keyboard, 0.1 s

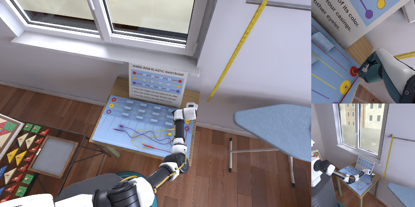R 244 1077 516, 23 97 -3, 14 0 99, 0, tips 15 38 123, 16 53 125, 7 43 72, -10 40 64, -22 40 58. Base. Camera 1118, -1 88 48, 100 1 0

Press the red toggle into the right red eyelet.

> d1 f2 middle 0 0 -1 ring 0 0 -2
